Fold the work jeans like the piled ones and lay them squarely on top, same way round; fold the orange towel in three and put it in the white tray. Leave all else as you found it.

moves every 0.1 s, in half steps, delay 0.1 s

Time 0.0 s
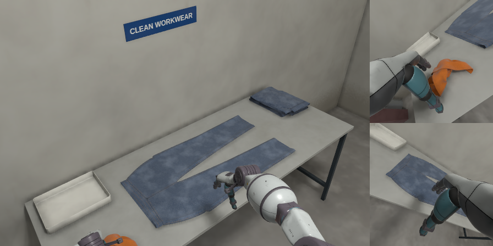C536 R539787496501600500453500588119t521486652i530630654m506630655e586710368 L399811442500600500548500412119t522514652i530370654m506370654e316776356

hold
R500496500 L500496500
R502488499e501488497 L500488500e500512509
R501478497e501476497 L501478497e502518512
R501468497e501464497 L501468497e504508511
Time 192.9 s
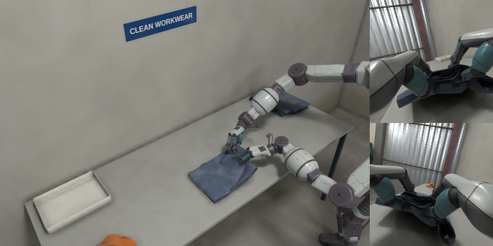C536 R566825617480573435433441455006t522537654i532563655m506565655e679741702 L576828598432573505567559545011t521466654i530434655m505435655e686806505

hold
hold
Li498517493
L503496501t503472491m501510495
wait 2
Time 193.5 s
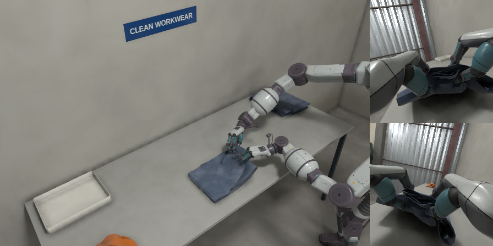C536 R566825617480573435433441455006t522537654i532563655m506564655e679741702 L576828598432573505567559545009t520464654i529435655m505435655e686806505

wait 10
R500496500 L500496500
R499490498 L500490500
R496482497 L498482496
R495474496 L495474496
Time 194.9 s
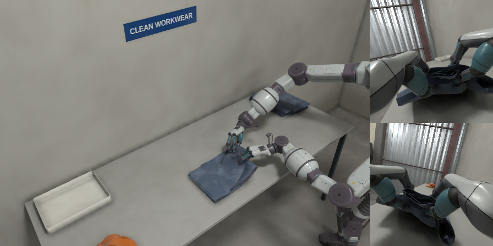C536 R566824617480573435433441455006t522537654i532563655m506564655e679740702 L576827598432573505567559545009t520464654i529435655m505435655e685806505

R493466495 L493466495
R492458493 L492460493e484488491
R491452491 L491454491e482484487
R489448492 L490450490
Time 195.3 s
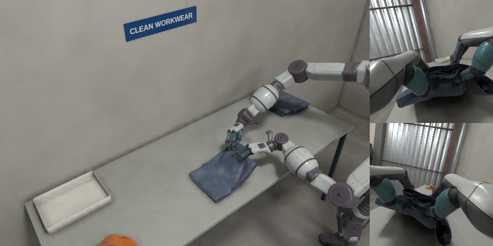C536 R564816616480573435433441455006t522537654i532563655m506564655e678735703 L574819596432573505567559545009t520464654i529435655m505435655e683804504

R488444491 L488446491
R490448490 L487448489
R488448491 L487448489
R485446490 L487448489e481482490
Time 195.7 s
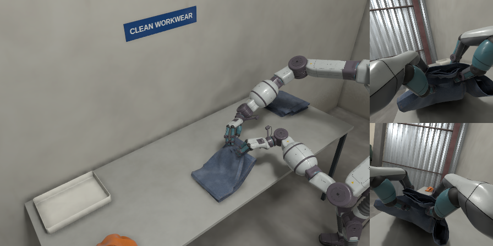C536 R562806614480573435433441455006t522537654i532563655m506564655e677730704 L572810594432573505567559546008t520464654i529435655m505435655e680802503

R487446489 L488448491i500518493e478480489
R486448487 L487450489
R484448488 L488450491
R484446488e488460491 L487448489
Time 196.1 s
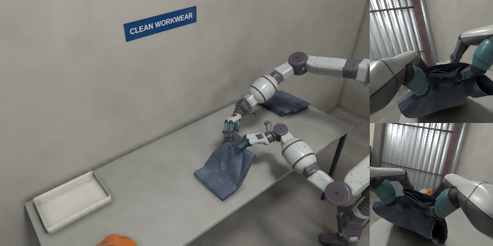C536 R558795612480573435433441455006t522537654i532563655m506564655e676723704 L569800592432573505567559546008t521464654i531435655m505435655e677798501

R484448488 L487448489
R484448488 L487448489t503471491
R484454488 L488454491e480482493
R485456490 L488456491
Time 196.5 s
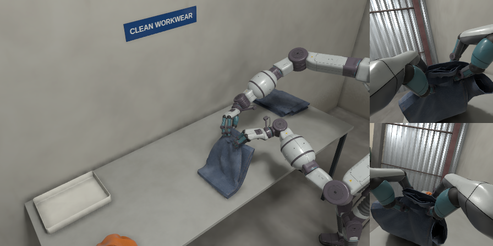C536 R554783609480573435433441455006t522537654i532563655m506564655e673714701 L565788590432573505567559546008t521464654i531435655m505435655e672794500

R488464491 L491464491i498518492m501510495
R491470491 L494472494
R494480494 L495478496
R496486497 L498484496
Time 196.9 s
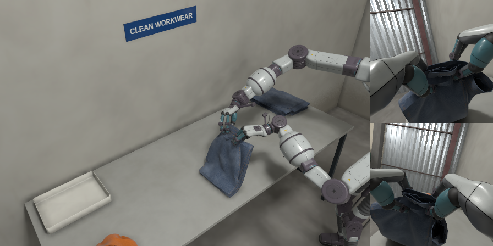C536 R552777607480573435433441455006t522537654i532563655m506564655e672710700 L563782588432573505567559546008t521464654i529435655m505435655e670792500

L500492500
hold
hold
hold
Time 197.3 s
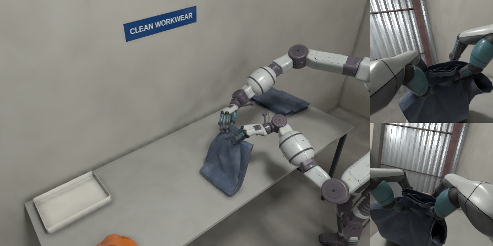C536 R552777607480573435433441455006t522537654i532563655m506564655e672709700 L563782588432573505567559546008t521464654i529435655m505435655e670792500

hold
hold
hold
R503498501 L504496498
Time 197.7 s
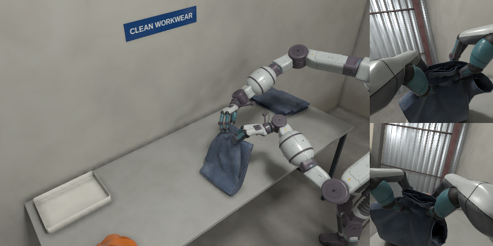C536 R552777607480573435433441455006t522537654i532563655m506564655e672709700 L563782588432573505567559546008t521464654i529435655m505435655e670792500

hold
hold
hold
hold
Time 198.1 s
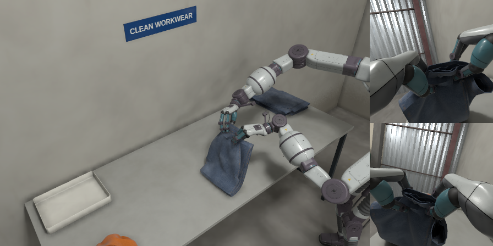C536 R552776607480573435433441455006t522537654i532563655m506564655e672709700 L563781588432573505567559546008t521464654i529435655m505435655e670792500

hold
hold
hold
hold
hold
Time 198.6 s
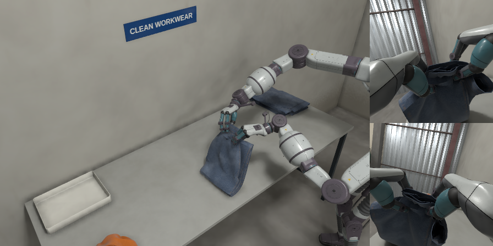C536 R552776607480573435433441455006t522537654i532563655m506564655e672709700 L563781588432573505567559546008t521464654i529435655m505435655e670792500

hold
hold
hold
hold
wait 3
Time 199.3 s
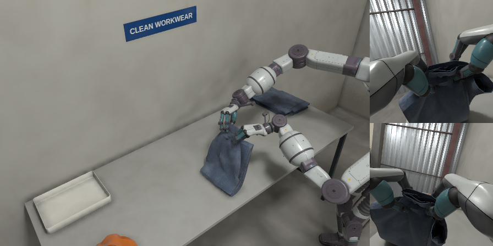C536 R552776607480573435433441455006t522537654i532563655m506564655e672709700 L563782588432573505567559546008t521464654i529435655m505435655e670792500

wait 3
R499494498t503534488i496479491m501489494 L500496500t504467489i500521491m502511495
R499492498t503537486i496477490m501487494 L500492500t504464487i500524490m502513494
R498486496t503538485i496476489m501487493 L499484498500502500500t505463486i501524489
R495482496t503540485 L498480496t505462486i503525489
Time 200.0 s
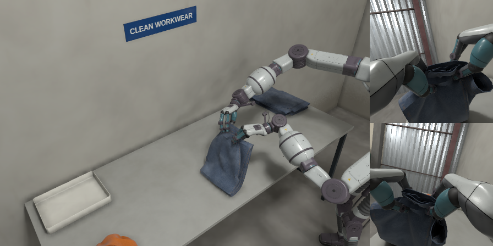C536 R552776607480573435433441455005t522537654i531561655m506563655e672708700 L563781588432573505567559546008t520464654i527435655m507436655e669792500

R493474492m501487493 L496474493i501525489m500513493e490486494
R493470490 L495470491e487484493
R492464489 L494462489e487482493
R493462488501502502500 L494460489500502500500t504461486e487484493
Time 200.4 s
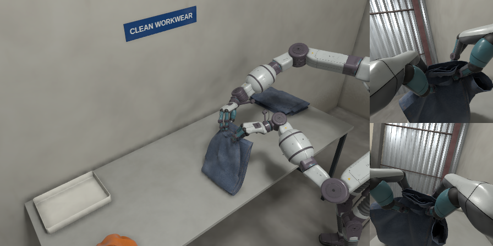C536 R550770605480573435433441455005t521537654i530561654m508563655e670705698 L562776586432573505567559545007t521464654i529435655m506436655e667789498

R496456489 L494452489m501514493e486482492
R500456491500504500500 L497454486500504500500i499526488e487482489
R506454490500506500500 L500452484500506500500t505460485e489482481
R513454486500508500500 L503452480500508500500e492480473
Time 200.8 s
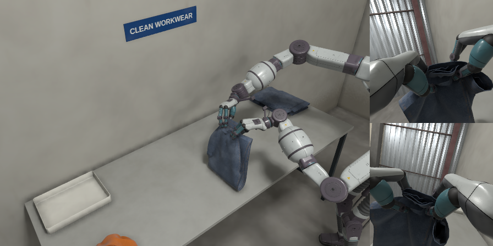C536 R549762603478573435432441456005t521537654i530561654m508563655e671699698 L560767584433574507568559544007t521464654i530435655m503438655e665785496

R520456482500512500500 L506452478501514502500
R525456479499518503500 L510454472501518502500
R531462478499520503500 L512458468500520500500
R535466476500522500500 L515464469500524500500
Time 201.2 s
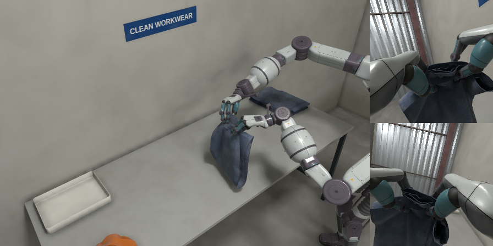C536 R552753599471573438428441464005t521537654i530561654m508563655e676699705 L561758579433573513572559537007t522464654i531436655m503438655e665781486

R532470476500522500500 L514468472501524502500e515476428
R531478477501522502500 L514476472501522502500
R528486480501520502500 L511484474500522500500
R526488481498518501500 L510486476500520500500
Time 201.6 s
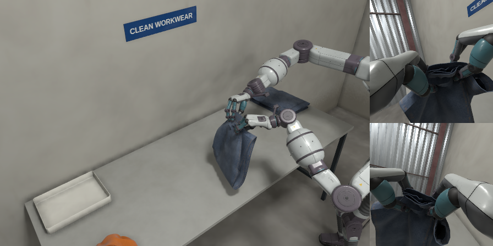C536 R558748595462574444423442475005t520537654i530561654m508563655e681711711 L564753574436573523577559525006t522464654i531436655m503438655e669777473

R524490482498518501500 L511486478500520500500
R526492481499518503500 L511490478500520500500
R527490478499518503500 L510490476503520501500
R527494478500518500500 L513490477503520501500
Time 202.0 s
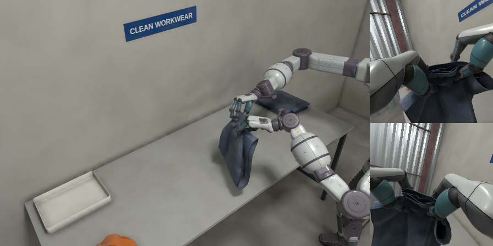C536 R563746592455573449420441486005t520537654i530561654m508563656e682723711 L566751570440574532580559513006t522464654i531436655m503438655e673773462

R527494478500520500500 L511492478500520500500e522468445
R527494478501520502500 L511492478500520500500e521466447
R526496481501518502500 L510492481502520499500e521468450
R526498481500518500500 L510494481502518499500e521470455
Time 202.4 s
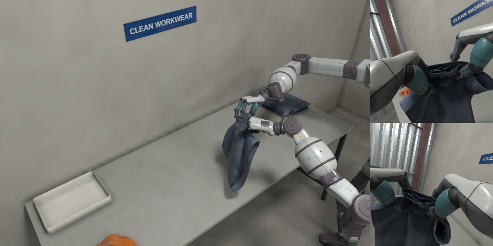C536 R568745588449573455419441496005t519537654i530561654m508564656e682727709 L568750566444574539581559504006t522464654i531436655m503438655e676768454

R524496482500516500500 L508494482501516502500e518470458
R523496483501516502500 L509494484501516502500e518470463
R520502487501514502500 L508498486502514499500
R517496489501510502500 L506494490502512499500
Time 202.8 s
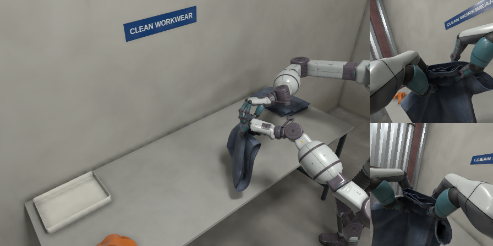C536 R573745584444573462419441507005t519537654i530561654m509564656e679732705 L570750562450573546581559493006t523464654i531436655m503439655e681761444

R512498493500508500500 L505496493500510500500
R511500494500508500500 L504496495500508500500
R509500495 L503496496500506500500
L503496496
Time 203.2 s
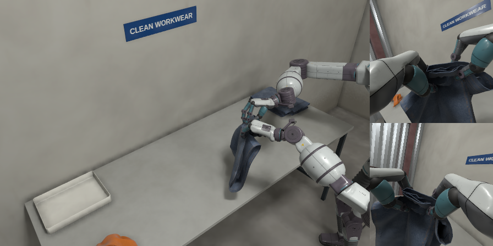C536 R575744583441573465420441511005t519537654i530561654m509564656e678733704 L571750561453573549580559489006t523464654i531436655m503439655e682759442

R504498498 L503496496
R502498499500502500500
hold
hold
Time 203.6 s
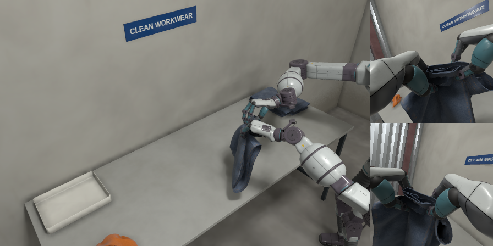C536 R575744582441573466420441513005t519537654i530561654m509564656e677733703 L571749561454574549580559488006t523464654i531436655m503439655e682758441

hold
hold
hold
hold
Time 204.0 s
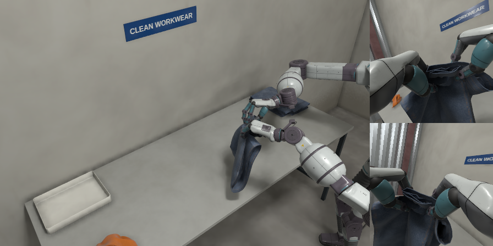C536 R575744583441573466420441513005t519537654i530561654m509564656e677733703 L571750561454574549580559488006t523464654i531436655m503439655e682758441

hold
hold
hold
hold
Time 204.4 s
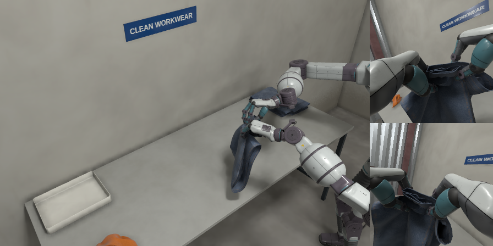C536 R575744582441573466420441513005t519537654i530561654m509564656e677733703 L571750561454574549580559488006t523464654i531436655m503439655e682758441

hold
hold
hold
hold
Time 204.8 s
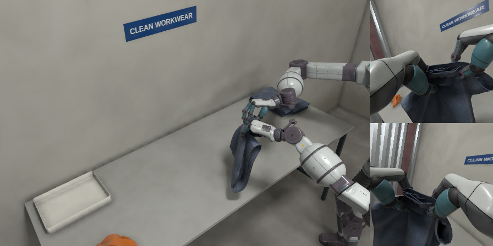C536 R575744583441573466420441513005t519537654i530561654m509564656e677733703 L571750561454574549580559488006t523464654i531436655m503439655e682758441

hold
hold
hold
hold
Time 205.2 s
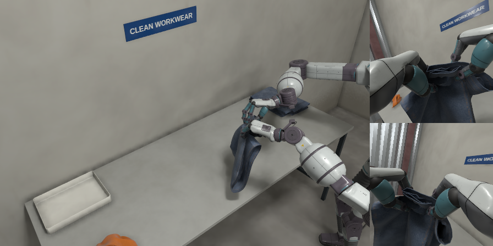C536 R575744583441573466420441513005t519537654i530561654m509564656e677733703 L571750561454574549580559488006t523464654i531436655m503439655e682758441

hold
hold
hold
B500499494
B500498484
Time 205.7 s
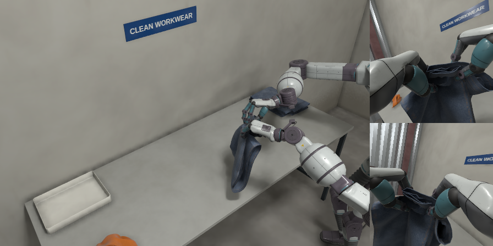C536 R575744583441573466420441513005t519537654i530561654m509564656e677733703 L571750561454574549580559488006t523464654i531436655m503439655e682758441

B501498472
B501497460
B501496450
B501495441
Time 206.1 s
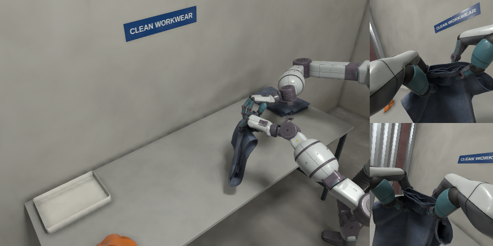C536 R576744601438573472421441520005t518537654i530561654m509564656e692733713 L570749580458573554579559481006t523464654i531436655m503439655e668758452

R504498503 B502494433
B502494426
B502494422
B502493420
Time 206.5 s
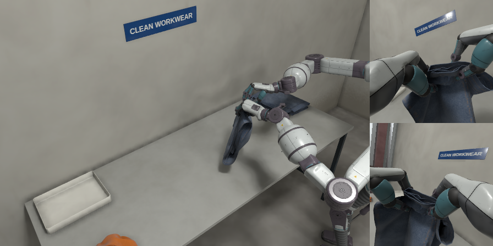C536 R585744641434573484427441535004t518538654i530561654m509564656e722733728 L575750621470574561573559465006t523464654i531436655m503439655e644758478

B502493419
B501493420
B501493422
B502494427
